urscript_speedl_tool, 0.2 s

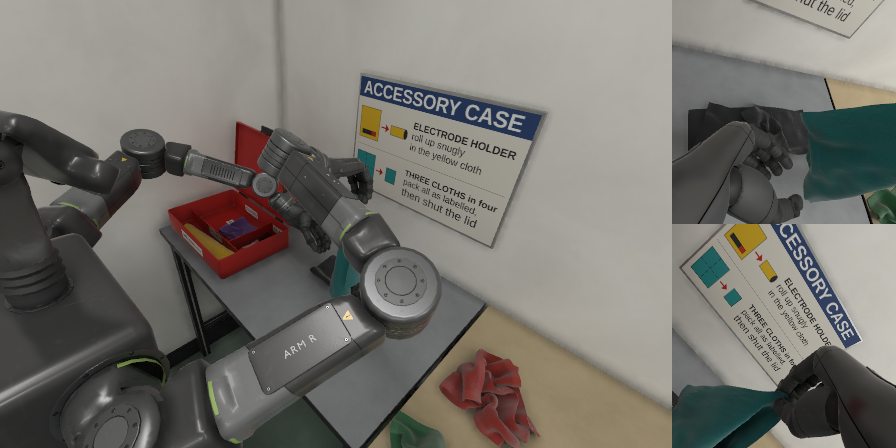R 59 351 634, 46 88 10, 56 -37 74, 0, tips 15 48 121, 20 57 126, 4 52 124, -13 49 122, -28 52 109. L -15 540 704, 39 52 -76, -65 -43 -63, 29, tips 15 -25 125, 21 -69 126, 4 -69 125, -12 -70 122, -28 -72 109. Base. Camera 1559, 3 55 83, 100 -5 0

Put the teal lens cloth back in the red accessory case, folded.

speedl(in_tool([0.000, 0.000, 0.000, 0.00, 0.00, 0.00]), a=5) # right
rq_move(255) # right
set_thumb([0.000, 0.000, 0.000]) # right
set_index([0.000, 0.000, 0.000]) # right
set_middle([0.000, 0.000, 0.000]) # right
set_ring([0.000, 0.000, 0.000]) # right
set_little([0.000, 0.000, 0.000]) # right
speedl(in_tool([-0.003, -0.002, -0.013, 0.04, -0.01, 0.13]), a=5) # left
rq_move(158) # left
set_thumb([-0.001, 0.026, 0.000]) # left
set_index([0.000, -0.025, -0.001]) # left
set_middle([0.000, -0.025, 0.000]) # left
set_ring([0.000, -0.025, 0.000]) # left
set_little([0.000, -0.024, 0.000]) # left
set_base([0.000, 0.000, 0.00])
